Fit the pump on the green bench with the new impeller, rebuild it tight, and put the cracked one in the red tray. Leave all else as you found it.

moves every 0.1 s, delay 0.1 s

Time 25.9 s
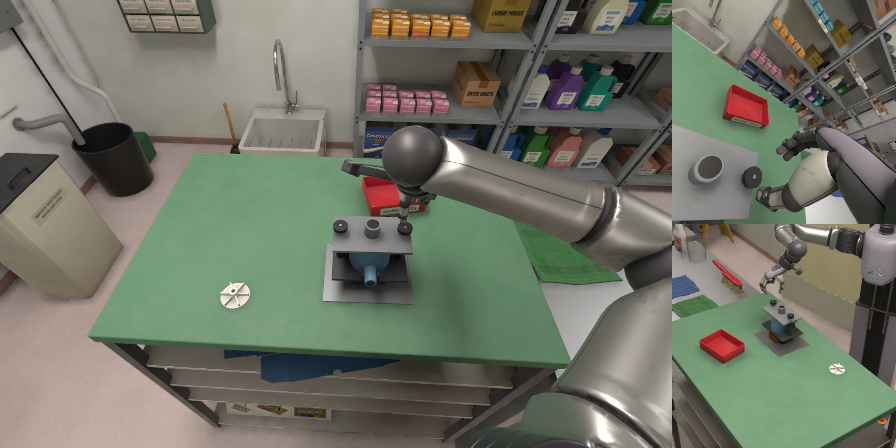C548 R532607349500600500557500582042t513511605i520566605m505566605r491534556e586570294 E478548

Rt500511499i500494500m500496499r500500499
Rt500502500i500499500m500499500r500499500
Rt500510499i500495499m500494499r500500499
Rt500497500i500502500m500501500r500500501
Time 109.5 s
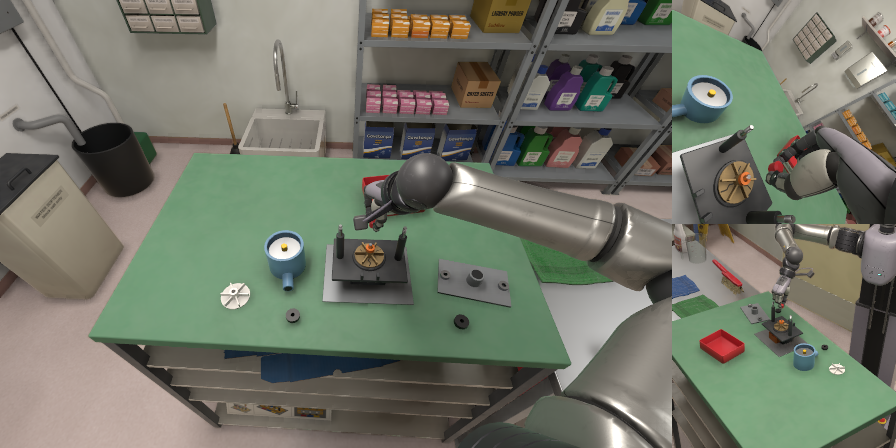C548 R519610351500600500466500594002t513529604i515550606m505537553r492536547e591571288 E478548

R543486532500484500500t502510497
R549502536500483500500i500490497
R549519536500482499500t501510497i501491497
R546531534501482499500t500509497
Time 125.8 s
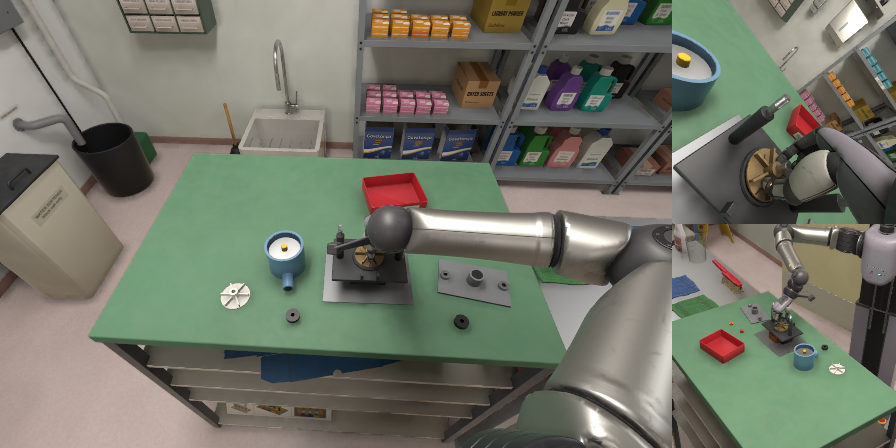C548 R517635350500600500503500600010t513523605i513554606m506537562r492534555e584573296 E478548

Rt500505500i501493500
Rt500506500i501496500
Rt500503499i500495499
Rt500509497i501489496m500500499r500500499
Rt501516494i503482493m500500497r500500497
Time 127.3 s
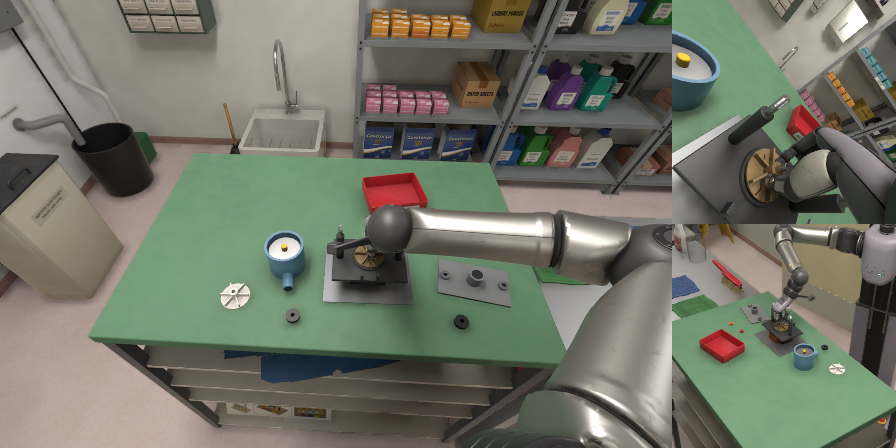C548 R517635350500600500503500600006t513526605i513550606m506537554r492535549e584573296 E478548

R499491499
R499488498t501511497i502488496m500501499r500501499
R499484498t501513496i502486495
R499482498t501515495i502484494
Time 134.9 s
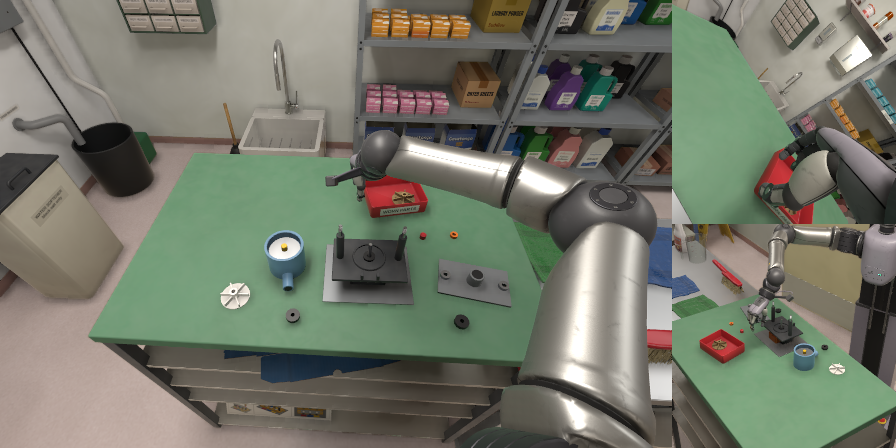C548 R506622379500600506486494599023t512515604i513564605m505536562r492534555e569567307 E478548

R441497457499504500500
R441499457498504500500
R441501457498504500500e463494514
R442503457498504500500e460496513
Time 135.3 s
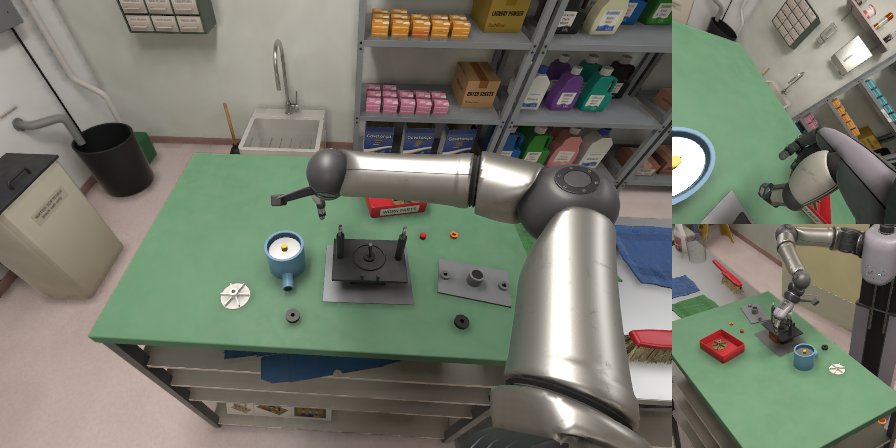C548 R484622363500600504492496600023t512515604i513564605m505536562r492534555e558564312 E478548

R442506457499503500500e456498512
R443509457499503500500e450501511
R443512457499504500500e447504509
R444518458498504500500
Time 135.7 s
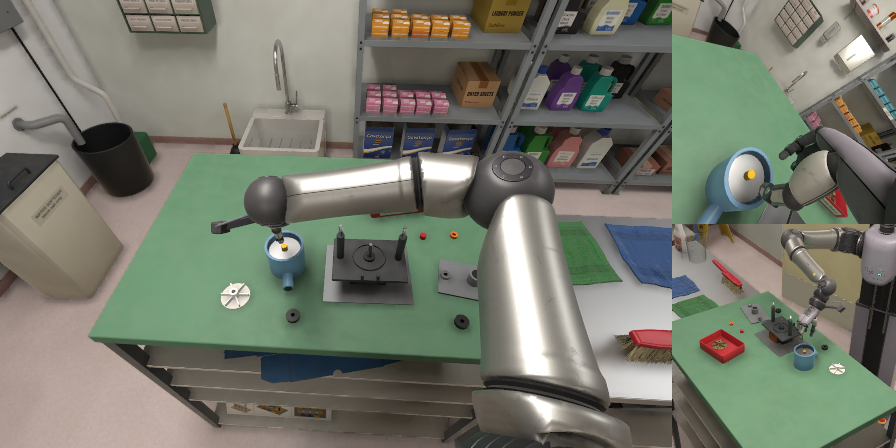C548 R467625351500600503495497600023t512515604i513564605m505536562r492534555e542564316 E478548

R446523460498504500500
R451532464499504500500
R458538469499503500500
R472538478499503500500e464523496
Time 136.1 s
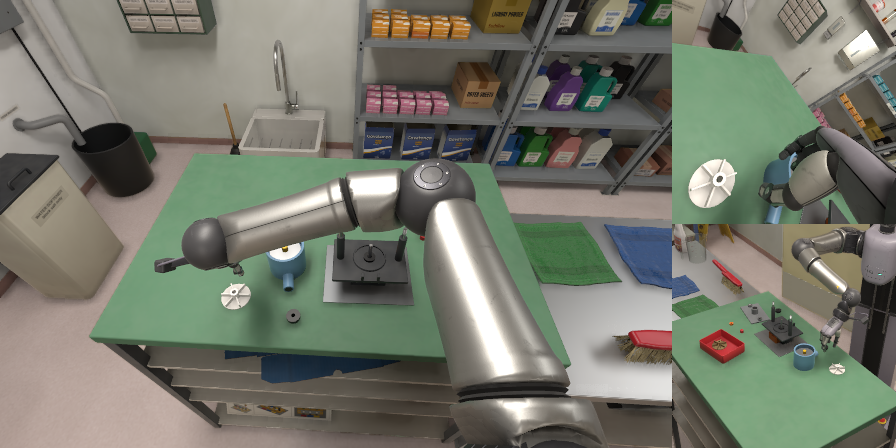C548 R451635338501600501500499600023t512515604i513564605m505536562r492534555e523569316 E478548

R484532487e478521497
R494520494e492516499
Re498508500
R500502499
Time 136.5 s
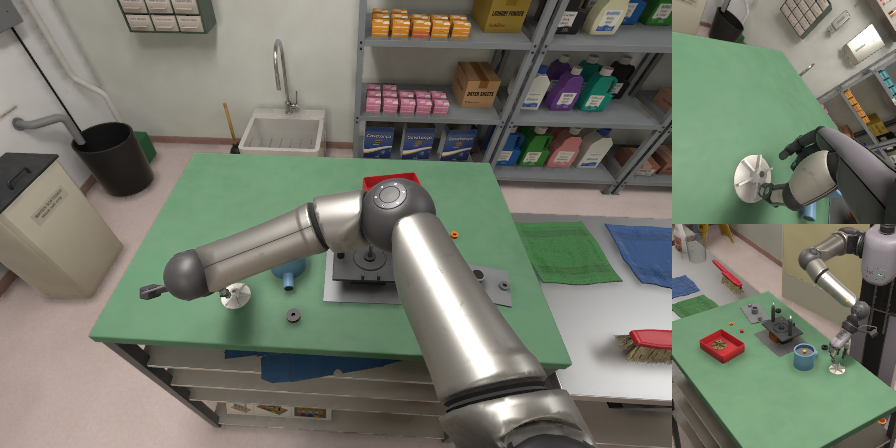C548 R446644335501600500502500600023t512515604i513564605m505536562r492534555e518575315 E478548

hold
hold
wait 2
R500504500
R500508500
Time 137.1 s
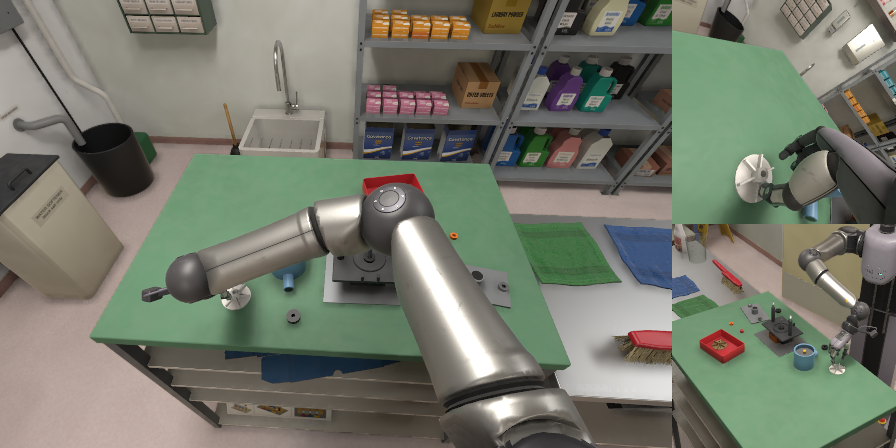C548 R447644335500600500502500600023t512515604i513564605m505536562r492534555e518575315 E478548

R500514500
R501517500
R501517499
R501514499
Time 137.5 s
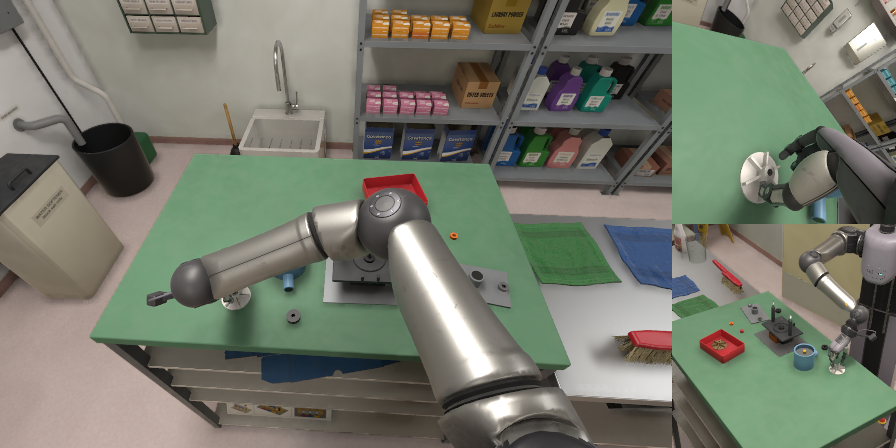C548 R447650336501600500502500600023t512515604i513564605m505536562r492534555e517578315 E478548

hold
hold
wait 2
R499500499t500505500i500496500
hold
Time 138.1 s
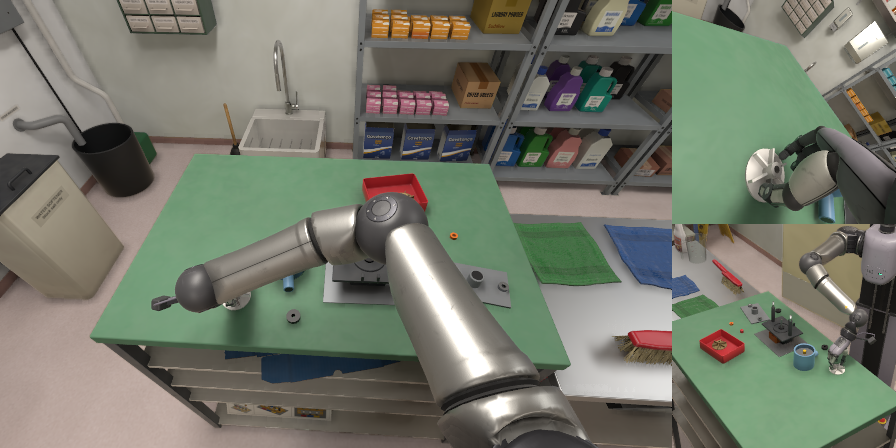C548 R447652336500600500502500600021t512516604i513563605m505536562r492534555e517579315 E478548

Rt500505500i500496500
Rt500504500i500496500
Rt500504500i500496500
Rt500504500i500496500
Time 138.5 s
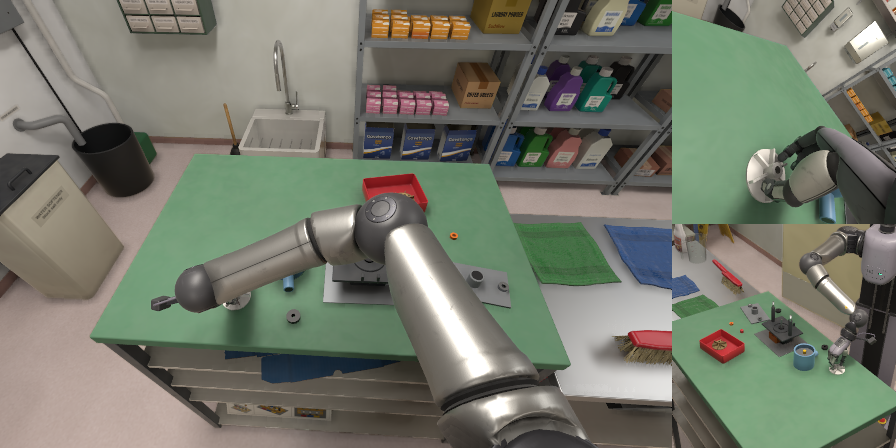C548 R447652336500600500502500600013t513521605i513558605m505536562r492534555e516579315 E478548

Rt500504500i500496500
Rt500504500i500496500
Rt500504500i500496500
Rt500504500i500496500
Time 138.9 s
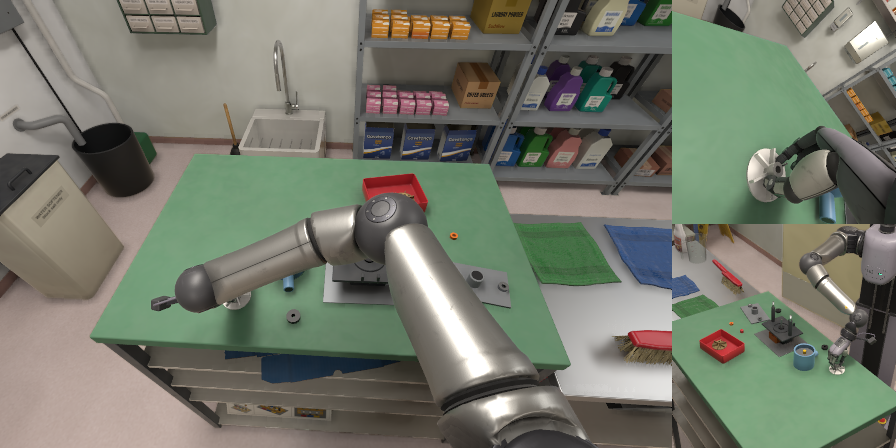C548 R447652336500600500502500600007t513526605i513554605m505536562r492534555e516579315 E478548

Rt500505500i500495500
Rt500501500i500498500
Rt501505498i501494498m500500499r500500499
Rt501510496i502490496m500500497r500500498
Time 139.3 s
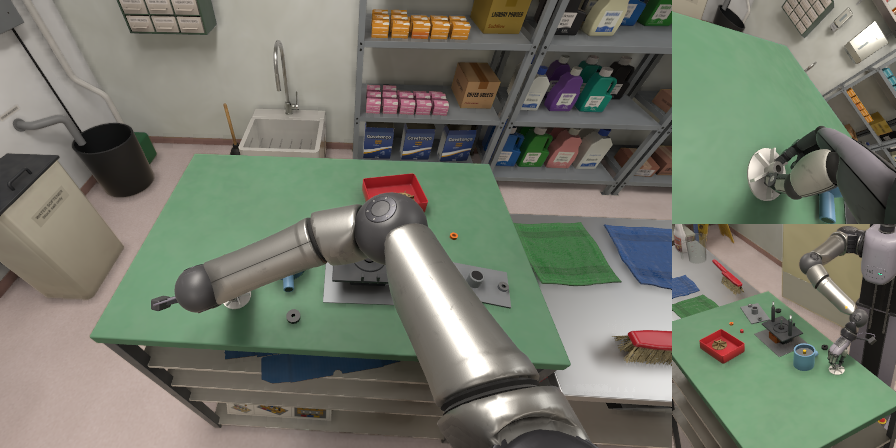C548 R447652336500600500502500600005t513527605i513552606m505536562r492534555e516579315 E478548

Rt501512496i502489496r500500497
Rm500500497
Rm500500497r500500498
Rr500500498
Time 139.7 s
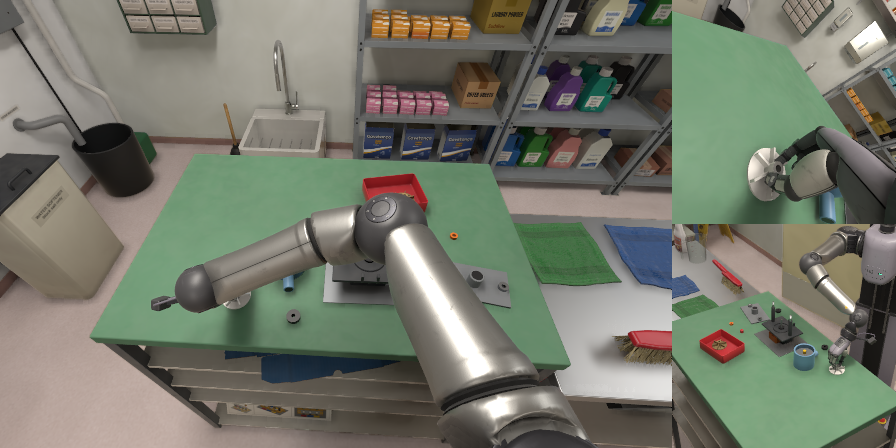C548 R447652336500600500502500600004t513528604i514551605m505537557r492534551e516579315 E478548

Rm500500497r500500498
hold
Rm501500498r500500498
Rm501500498r500500498
R500498499
R501490499500499500500
R503479499500498500500m500501499r500501499
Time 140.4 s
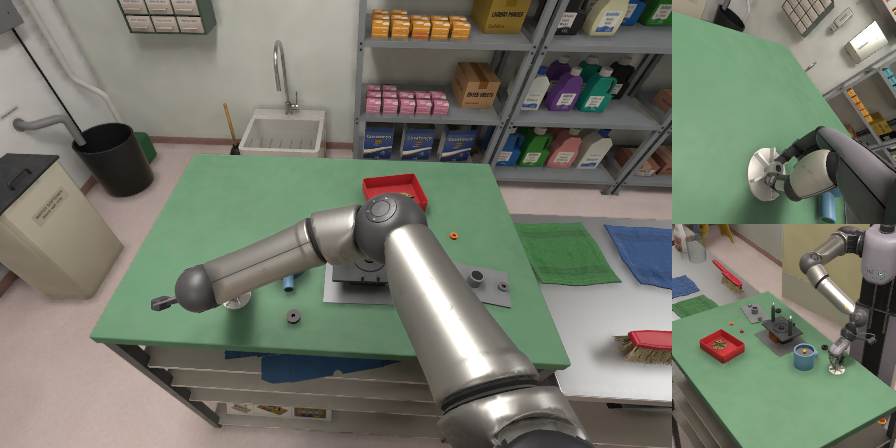C548 R447652335500600500502500600004t513528604i514551605m506537554r492534549e517578315 E478548

R510464501500496500500
R519453503500494500500e532474505
R529447505500493500500
R538447506500493500500t502512496r500501499
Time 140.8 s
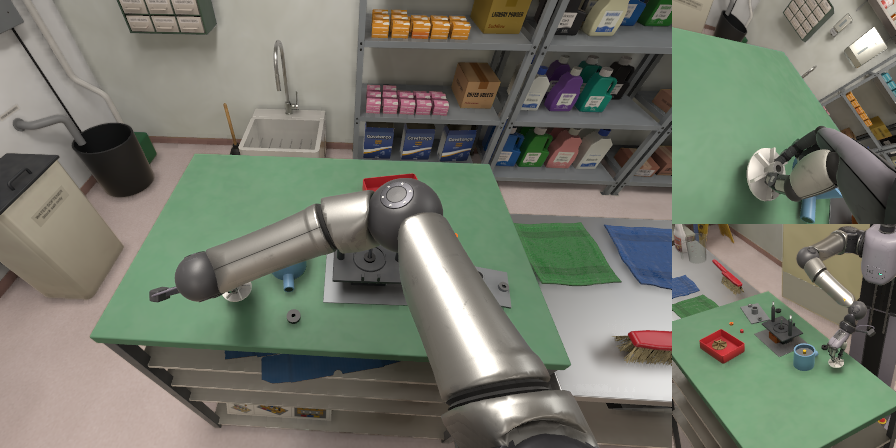C548 R451640336500600500497500600004t513528604i514551605m506538553r492535548e526570316 E478548

R544450508500493500500
R548454509500493500500e561478493
R551458509500493500500e562485489
R553461510500493500500
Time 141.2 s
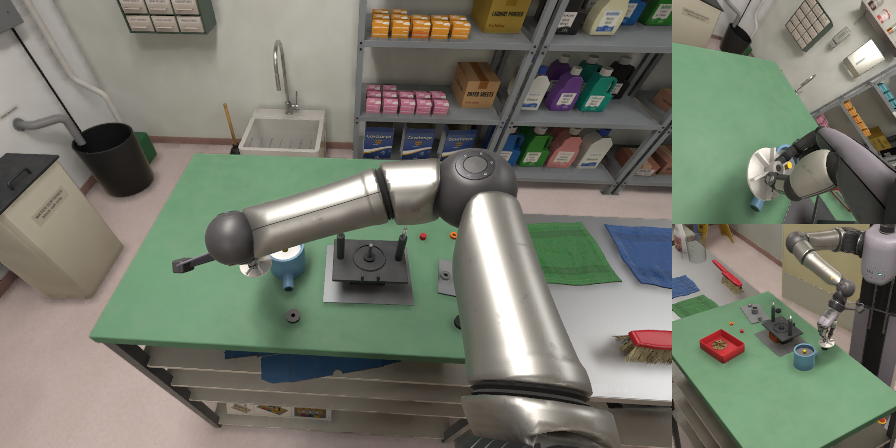C548 R468621340500600500487500599004t513528604i514552605m506538553r492536547e546561315 E478548

R555464510500492500500
R556467511500492500500
R558471511500492499500
R559474511500493499500e558510468
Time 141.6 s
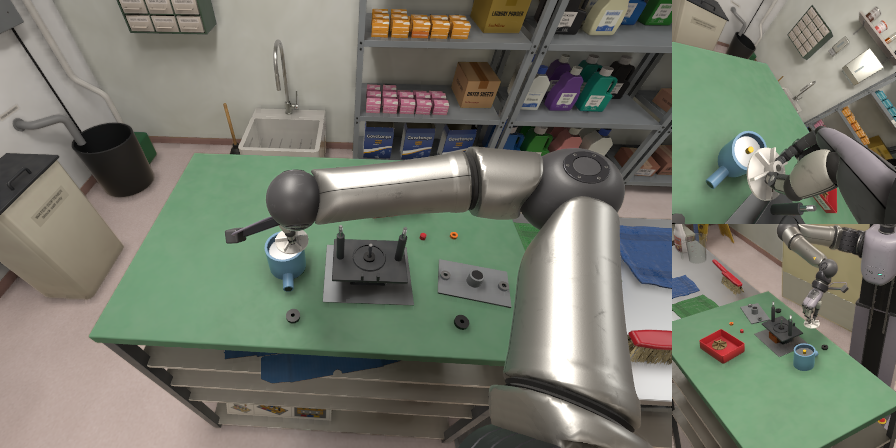C548 R484611343499600500479500598004t513528604i514552605m506538553r492536547e567559307 E478548

R561480511500493499500
R562488511500493500500
R558502511500493500500
R550516510500493500500
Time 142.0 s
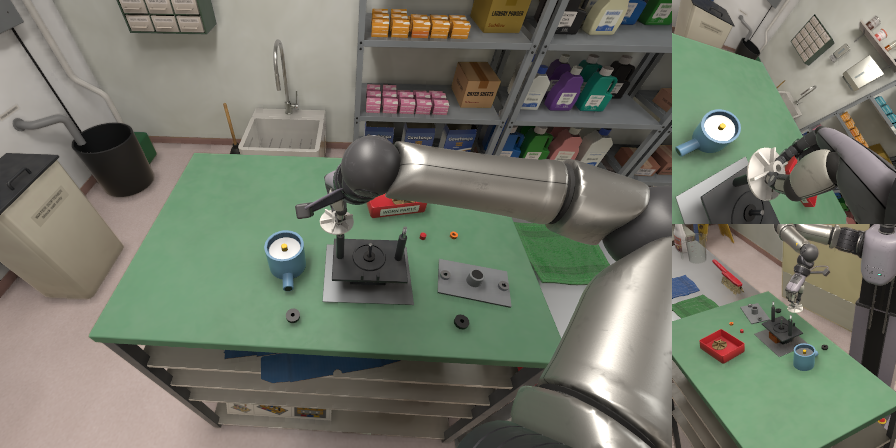C548 R508605348499600500470500595004t513528604i514552605m506538553r492536547e584565295 E478548

R533533507500493499500
R518545504500494499500
R506544501500495499500
R501535499500496500500
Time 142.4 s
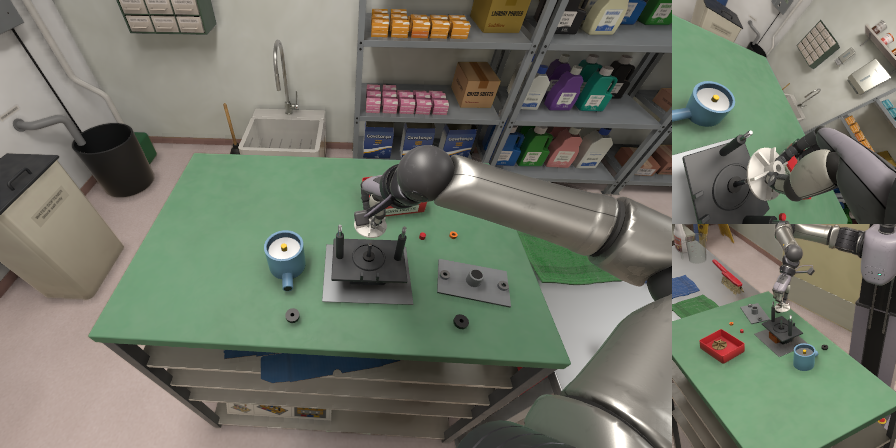C548 R517618350500600500463500593004t513528604i514552605m506538553r492536547e590571289 E478548

R499520499
R499509499
hold
hold
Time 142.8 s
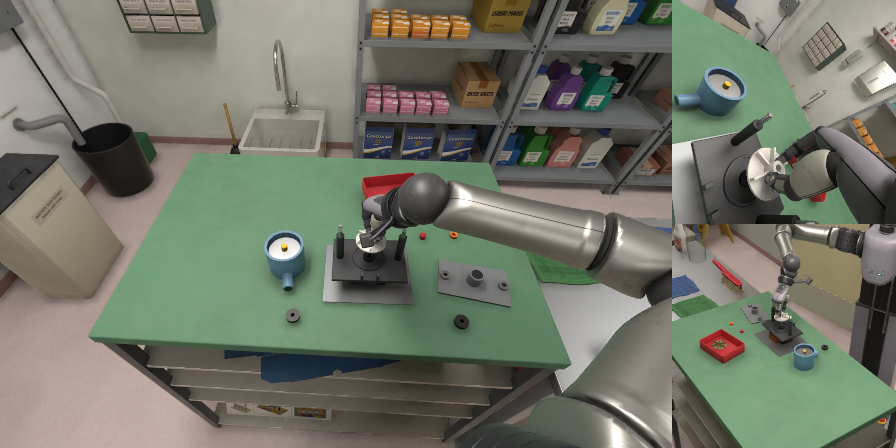C548 R517623350500600500461500592004t513528604i514552605m506538553r492536547e590572289 E478548

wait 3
R499499500
hold
hold
R499502499t501516494i502484494
R499506499t502520492i503481492
R499509498
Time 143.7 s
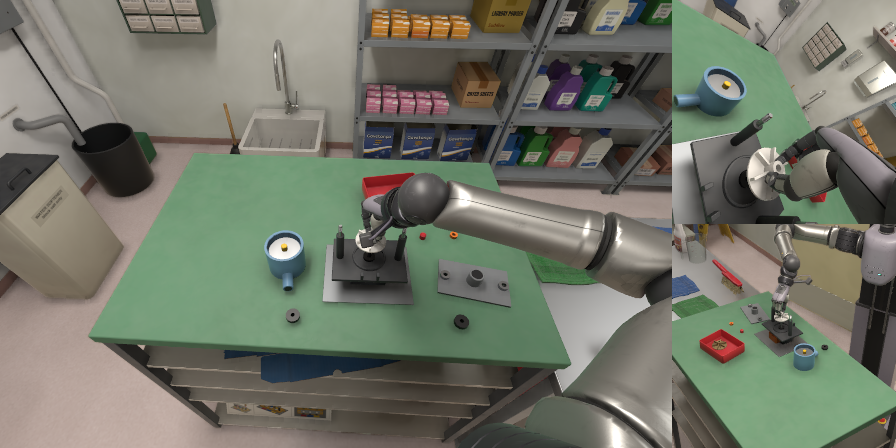C548 R517623350500600500461500592004t513528604i513551605m506538553r492536547e590572289 E478548

R499511499r500501500
R499513499i502480492
R499514499
R500517499
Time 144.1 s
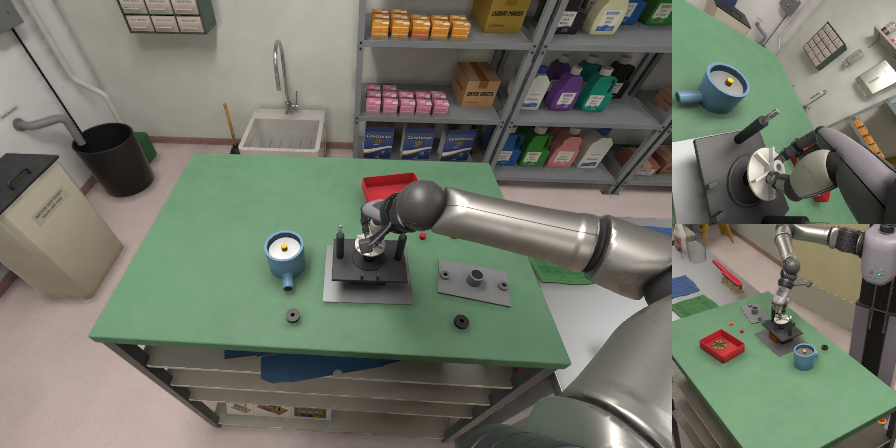C548 R517626350499600501461499592003t513529604i515552605m506538553r492536547e590573290 E478548

R500519500
R500521500
R499522500t505519493
R499522500
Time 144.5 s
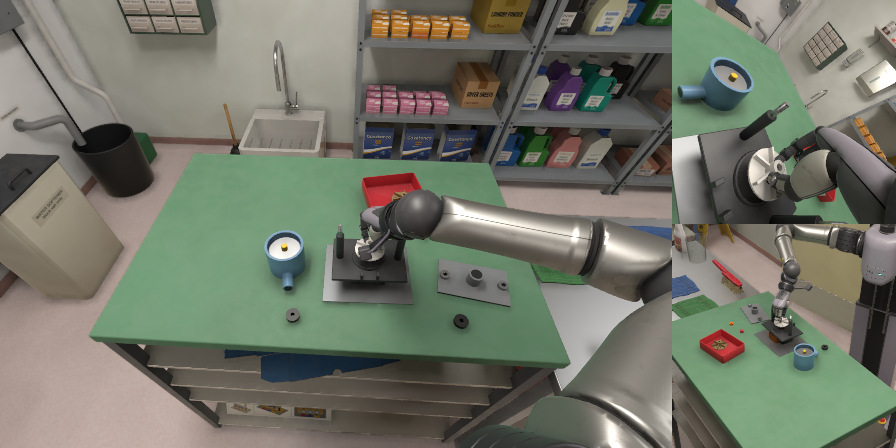C548 R517632350499600501461499592003t512529604i515551605m506538553r492536547e589574290 E478548

R499520500
R499515500
hold
hold
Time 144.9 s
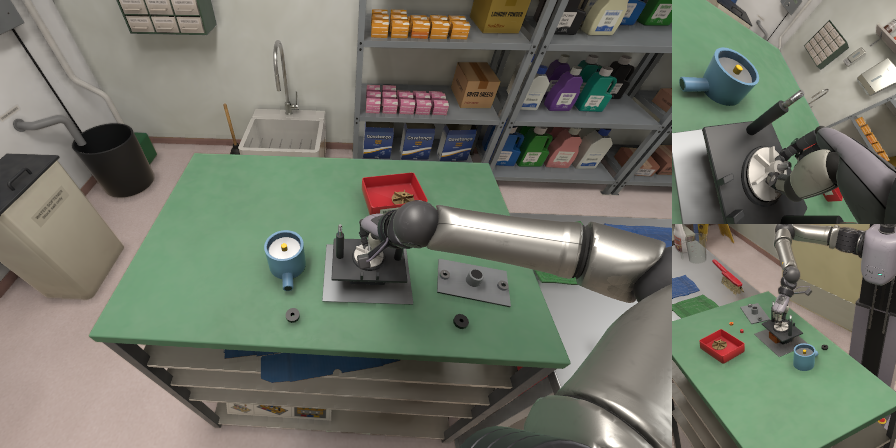C548 R517636350499600501461499592003t512528604i515551605m506538553r492536547e589574291 E478548

hold
R499504500t503510497i500490497
R499500500t500501500i500500501
R499500500t500499500i500501500
R500499500t501497500i501502500
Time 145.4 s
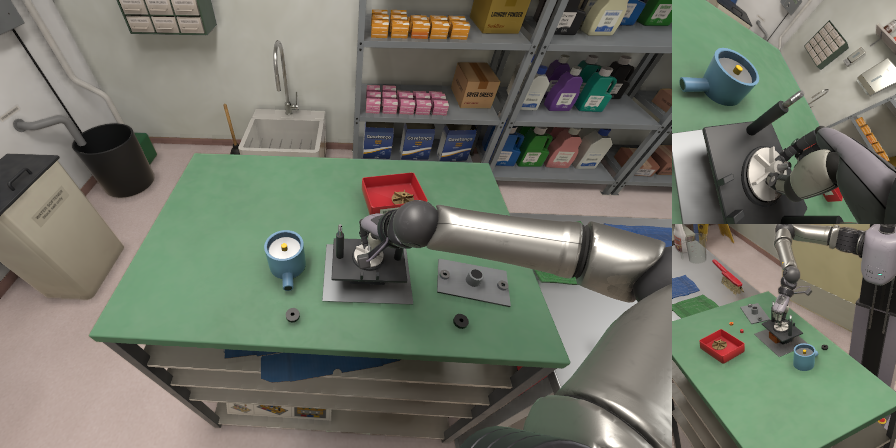C548 R517635350499600501461499592005t512527604i515552606m506538553r492536547e589574291 E478548

R500492499t500497500i500504500
R499482499t500491500i500509500m500499502r500499502
R499472499t500490500i498511500m500500505r500499504
R499466499i498507500m500499506r500499504
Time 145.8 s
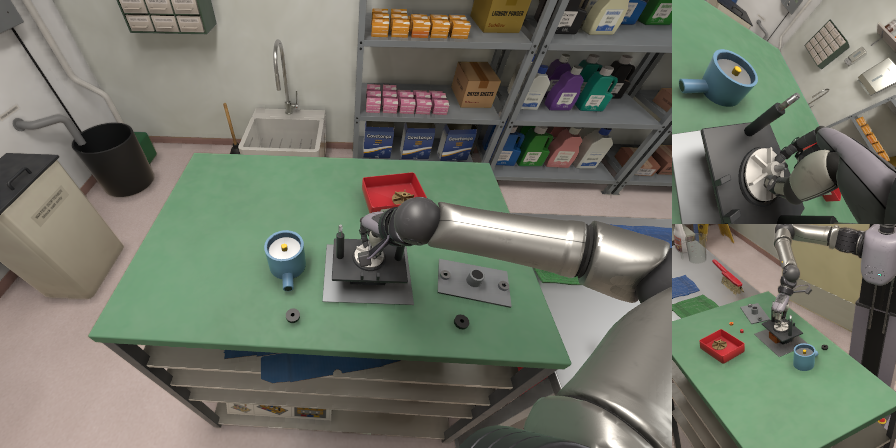C548 R517632350500600500461500592014t512521604i515558606m506537554r492536548e590573289 E478548

R499458500t501497500m499500505r500499505
R501450501500499500500i499500500m499500504r500499504
R507447504r500499504
R517450508500498499500m500500502
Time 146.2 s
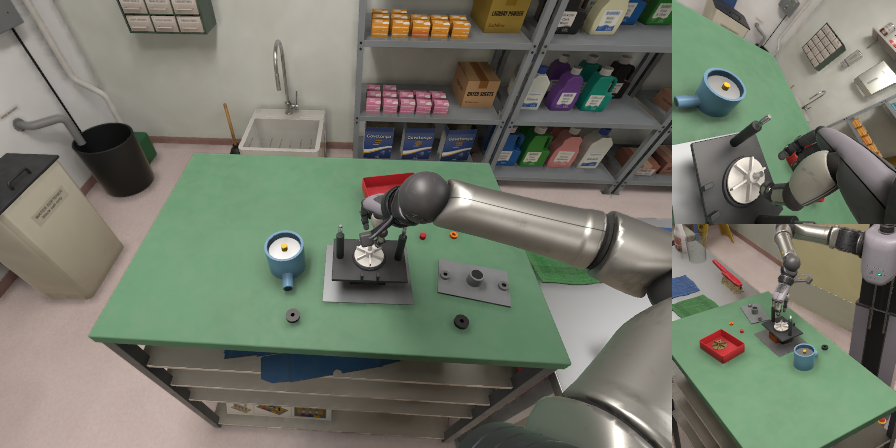C548 R517615350500600500460500592021t513516604i513563606m505537561r492534554e591571288 E478548

R533465516
R547481523500498500500
R556501527
R559513529500498500500
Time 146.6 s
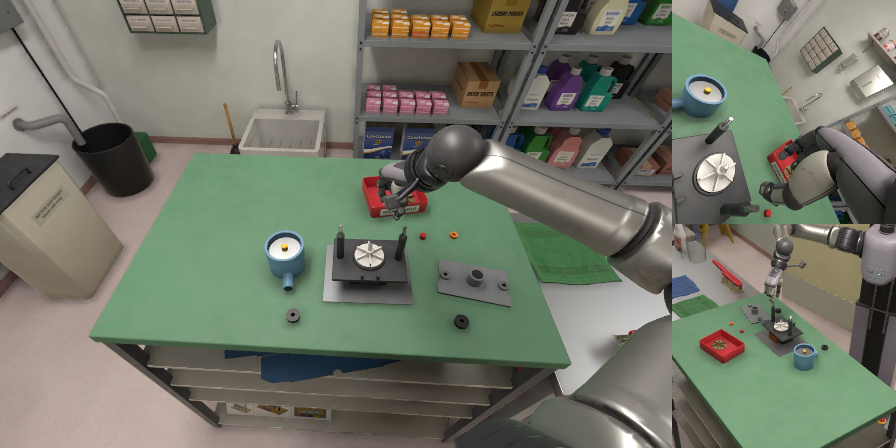C548 R529606356500600500459500591021t513516604i513563606m505537562r492534555e594572283 E478548

R557524528
R555531528500498499500
R552536526
R551540525
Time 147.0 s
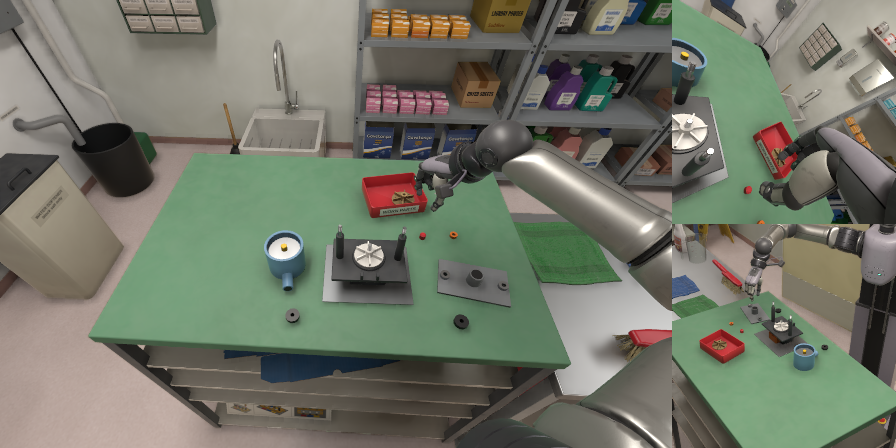C548 R548615366500600500457500590021t513516604i513563606m505537562r492534555e596575280 E478548

R547545523501499500500
R543549521501498500500
R536553518
R529553515501498499500
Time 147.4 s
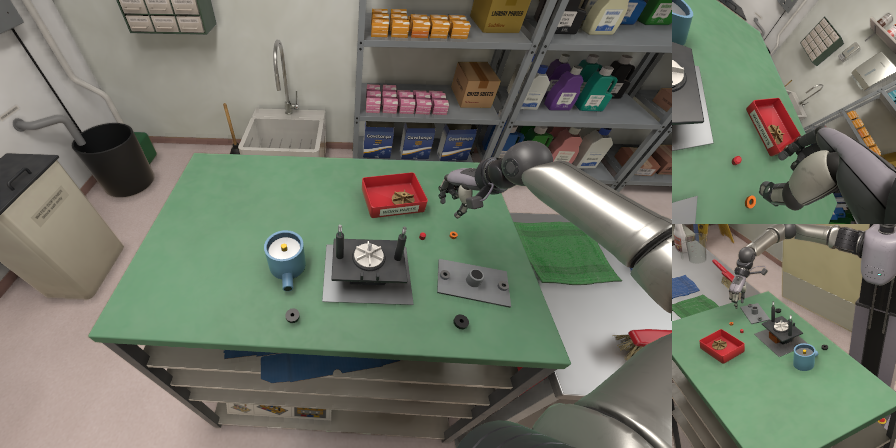C548 R564630374499600500455500589021t513516604i513563606m505537562r492534555e594576283 E478548

R519546510
R511536505
R504521501
Re498505502
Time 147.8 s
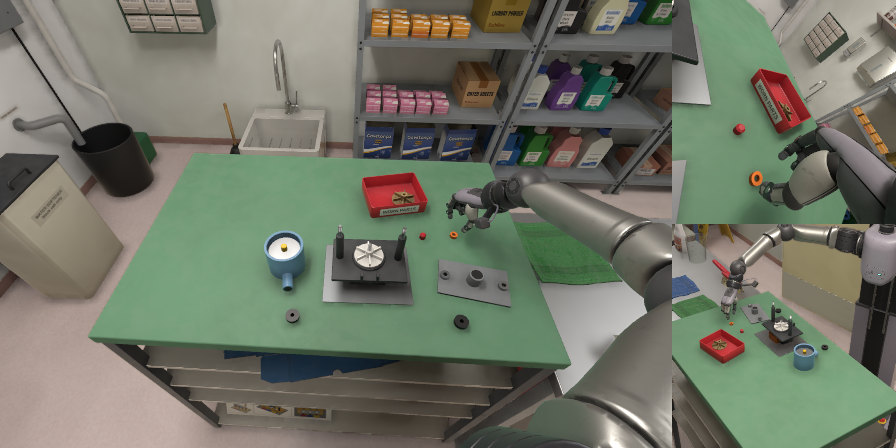C548 R571646377500600500454500589021t513516604i513563606m505537562r492534555e591576288 E478548

hold
hold
hold
hold
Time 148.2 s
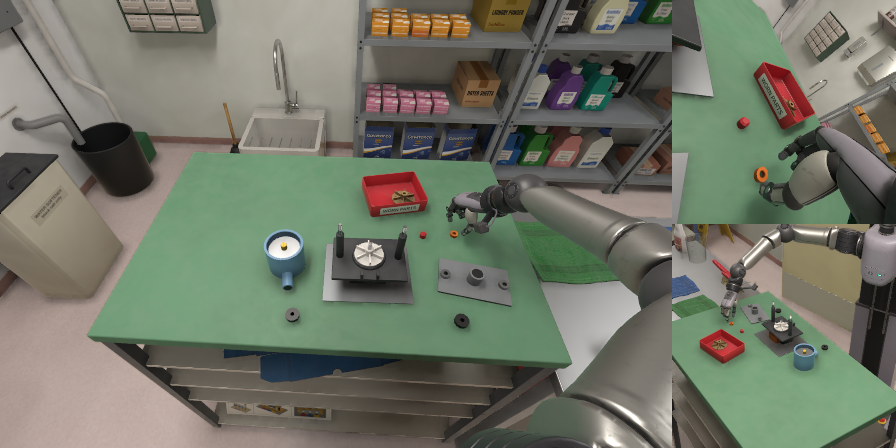C548 R571646377500600500454500589021t513516604i513563606m505537562r492534555e591576288 E478548

R499503499t500502500i500497499
R499507499t501509499i501490498m500500499r500500499
R500512499t500503500i500496500m500500501r499500500
R500513499t501509498i501491498m500500499r500500499
R499512499t499498501i499503501m500500501r500500501
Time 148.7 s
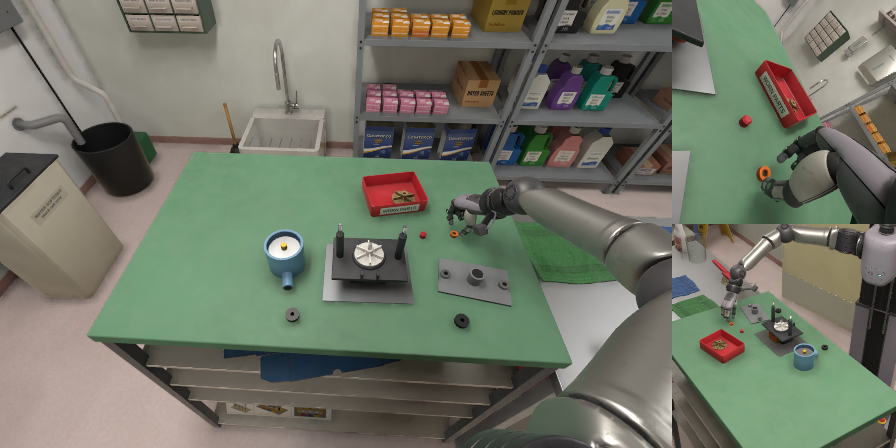C548 R571649377500600500454500589013t513521604i513557605m505536562r491534555e590577289 E478548

R499510499t499497501
R499506500
hold
hold
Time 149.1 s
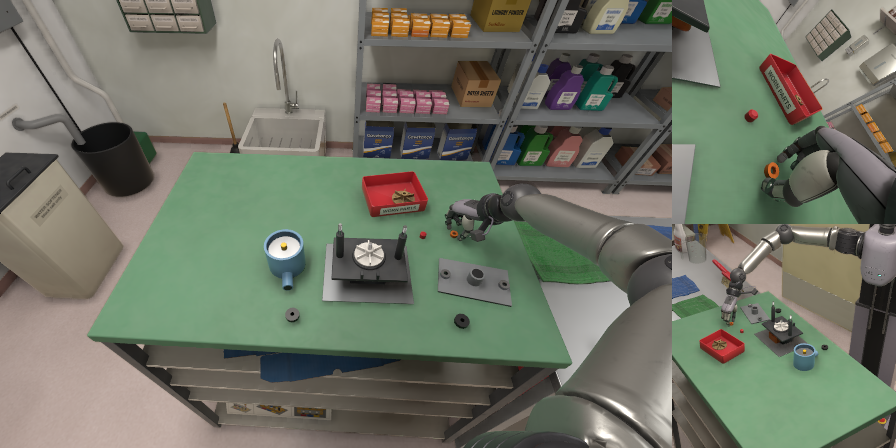C548 R571652377500600500454500589016t513520605i513559605m505536563r492534556e589577290 E478548

R499500499
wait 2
R499501499t500506500i500494500
hold
Rt500507500i500494500
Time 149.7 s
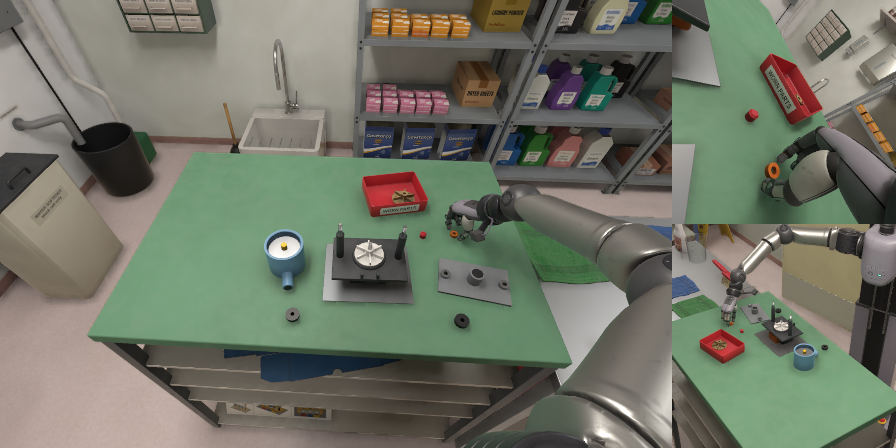C548 R571652377500600500454500589012t512522605i512556606m505536563r492534556e589577290 E478548

Rt500506500i501493500
Rt500506500i501494500
Rt500507499i501493499
R499502499t500506498i500495498m500500499r500500499
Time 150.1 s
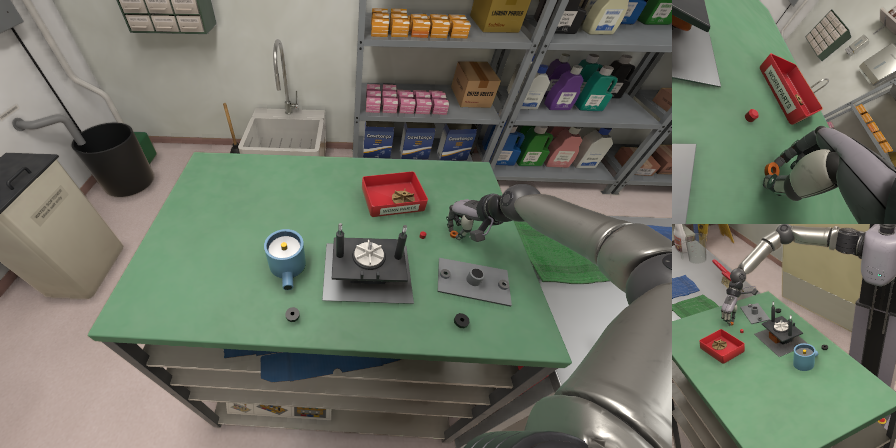C548 R571652377500600500454500589006t512525606i513551606m505536563r492534556e589577291 E478548

Rt501508497i501493497m500500497r500500497
R499501499i501494498
R499500500m500500497
R499499500m500500497r500500498
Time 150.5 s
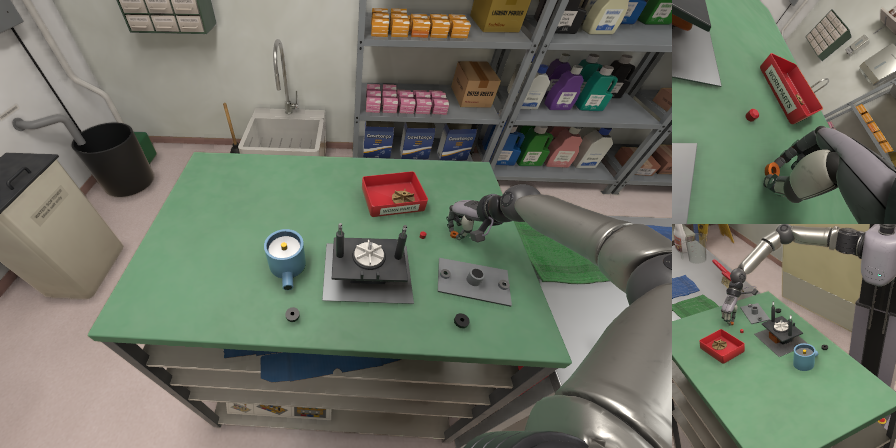C548 R571652377500600500454500589006t513525605i513550605m505537560r492534553e589577290 E478548

R499498500
R499495499
R498492499m500500498r500501498
R499492499
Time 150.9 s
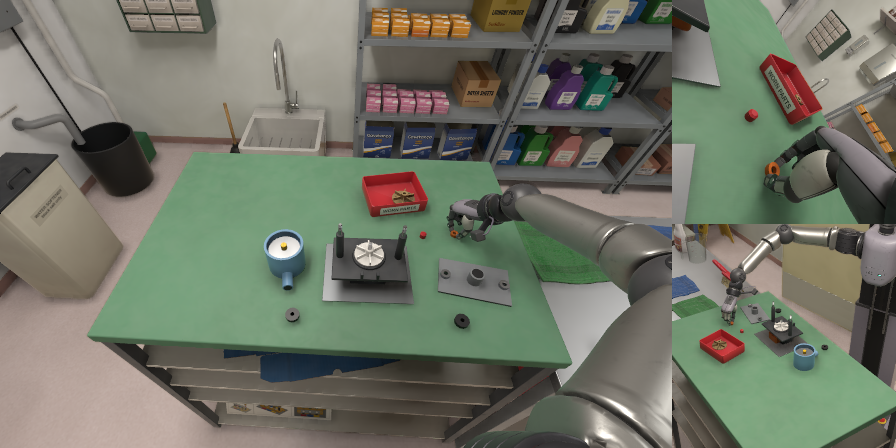C548 R571651377500600500454500589006t513526604i513551606m505537557r492534551e590577289 E478548

R499494499
hold
hold
hold
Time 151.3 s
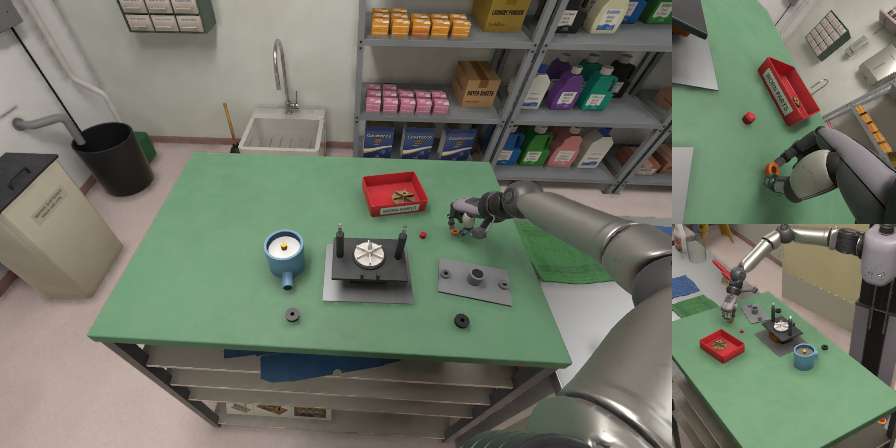C548 R571650377500600500454500589006t513526604i513551606m505537556r492535550e590577289 E478548

R499489499
R497478498500501500500
R492461496500503500500
R485450492500504500500
R477443488500505500500
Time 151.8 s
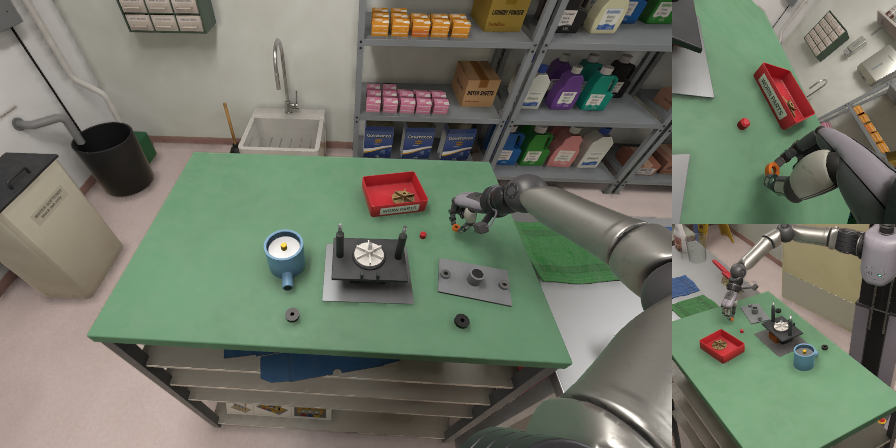C548 R569640376500600500456500590006t513526604i513551606m505537556r492535550e593576285 E478548

R469443484500505500500
R462447481500505500500
R457451479500505500500
R453456477500505500500
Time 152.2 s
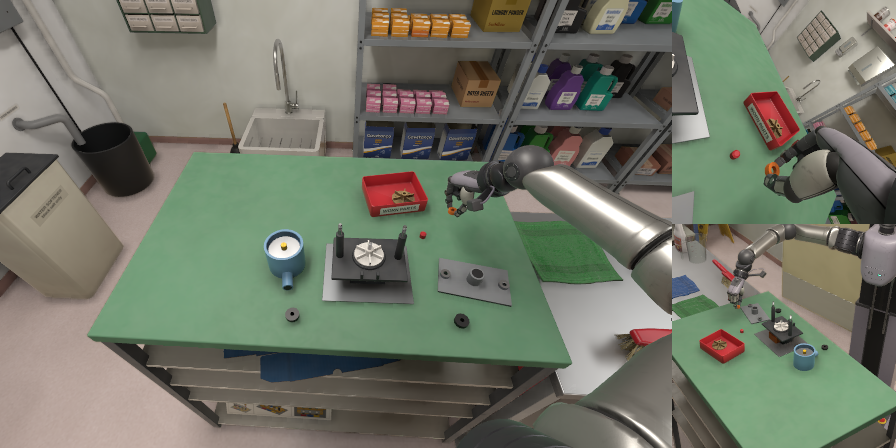C548 R559624371500600501460499592006t513526604i513551606m505537556r492535550e596576280 E478548

R450460475500506500500
R446465473500506500500
R444470472499505500500
R442476471499505500500
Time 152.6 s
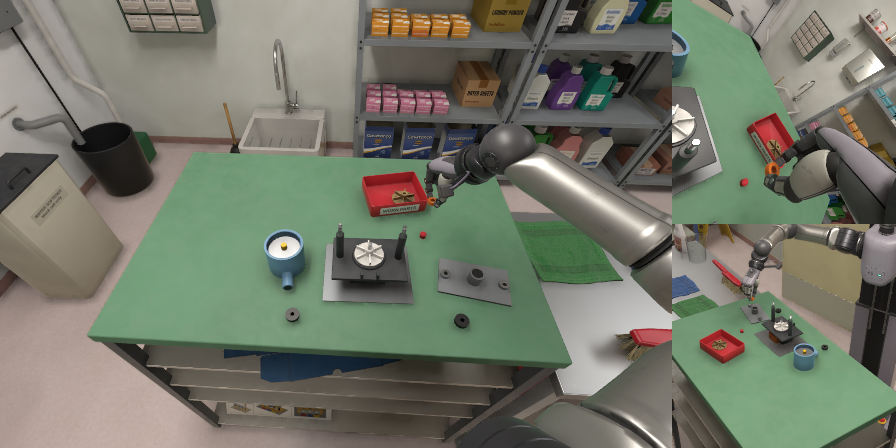C548 R543610363500600501467499594006t513526604i513551606m505537556r492535550e595574281 E478548

R441484471499505500500
R444497473500505500500e486487521
R450510476500505500500
R465529482500504501500
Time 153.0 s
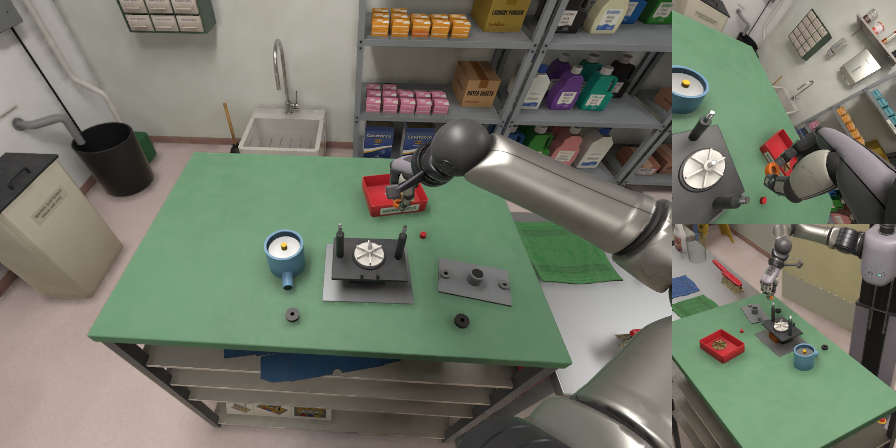C548 R524606354501600501472500596006t513526604i513551606m505537556r492535550e591569288 E478548

R480540490500504501500
R492541495500503501500
R497534498500503500500
R499520499
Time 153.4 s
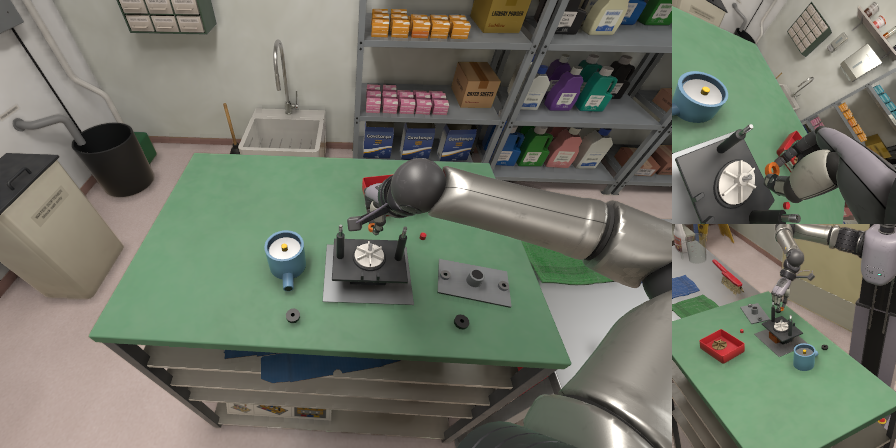C548 R517619350500600500477500597006t513526604i513551606m505537556r492535550e589571291 E478548

R499509499
hold
hold
hold
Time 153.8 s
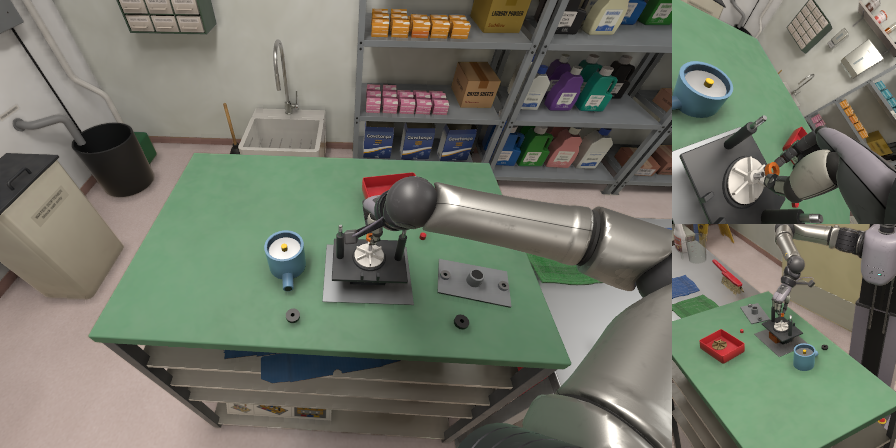C548 R517623350500600500478500598006t513526604i513551606m505537556r492535550e588571291 E478548

R500504500
R500509501
R500513501
R500513500
R500513500
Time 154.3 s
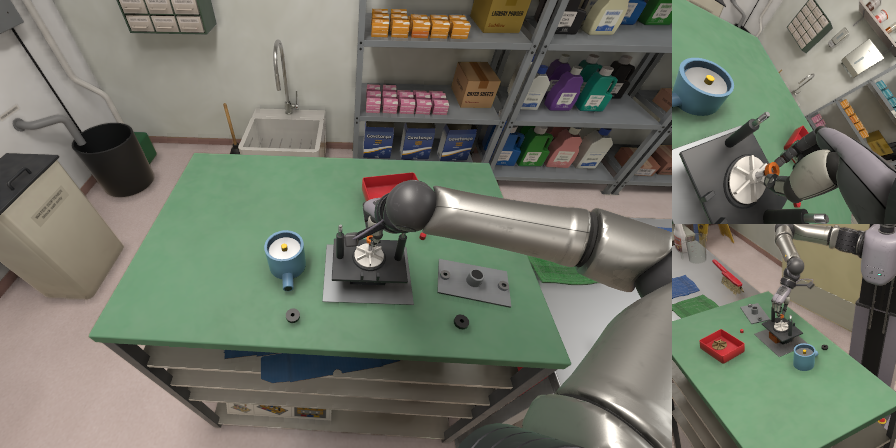C548 R517626350500600500478500598006t513526604i513551606m505537556r492535550e588572291 E478548

R499512499
R499512499
R499511499
hold
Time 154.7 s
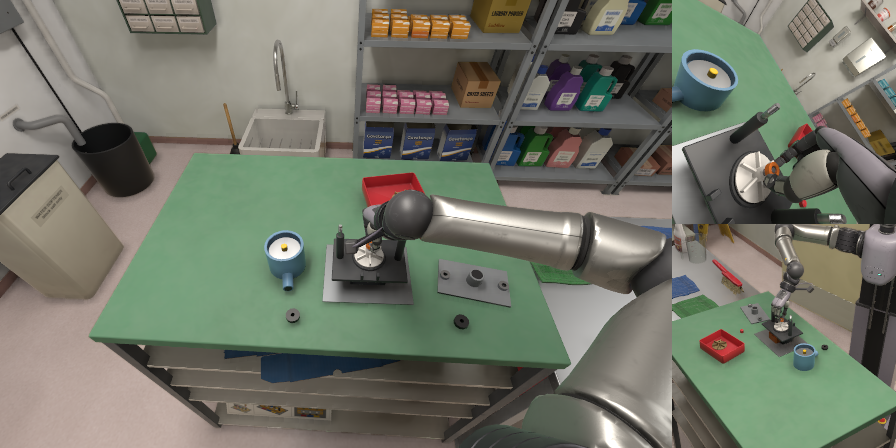C548 R517630350500600501478500598006t513526604i513551606m505537556r492535550e588572292 E478548

R499503500
hold
hold
hold
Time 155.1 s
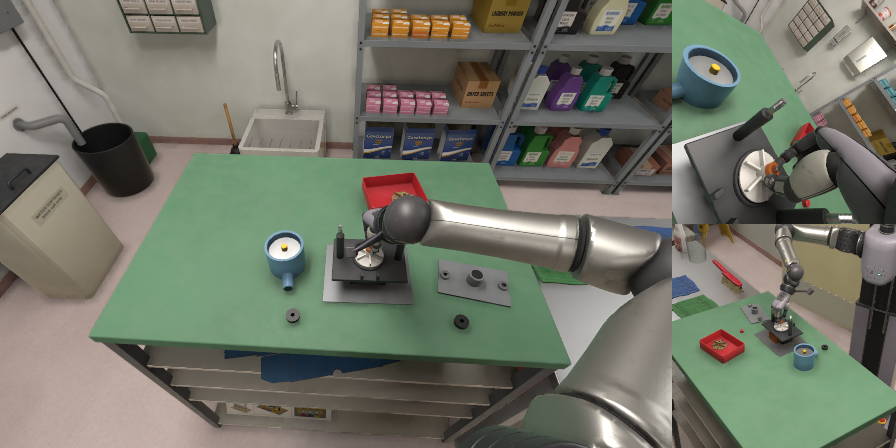C548 R517632350500600501478500598006t513526604i513551606m505537556r492535550e588573292 E478548

hold
R499501500
hold
hold
hold
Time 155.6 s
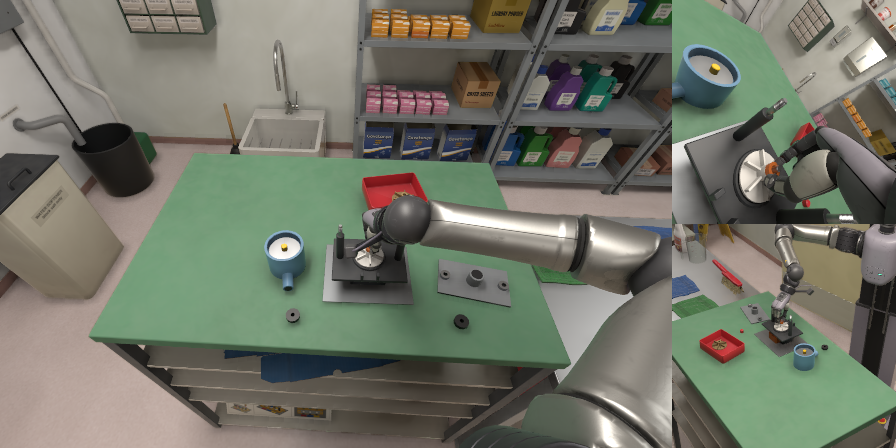C548 R517632350500600501478499598007t513524605i513551606m505537556r492535550e588573292 E478548

Rt500503499i500497499
Rt500499500i500499500
Rt500499500i500502500
Rt500498500i500503500
Rt500497500i499504500
Rt500494500i499507500m500500502r500500501
Rt500497500m500500504r500499503
Rt500499500m500500504r500499504
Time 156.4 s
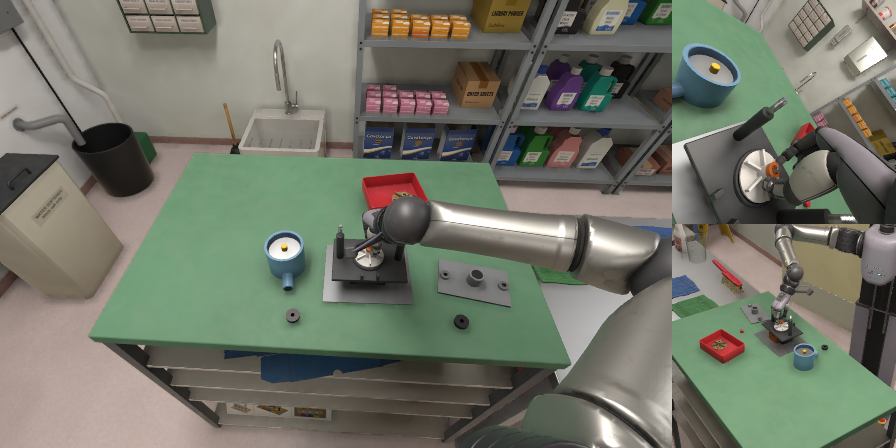C548 R517632350500600500478500598014t513520605i512557606m505537557r492535551e588573292 E478548

Ri500501500m500499503r500499504
Rm500500502
R499495499m500500502
R500487499
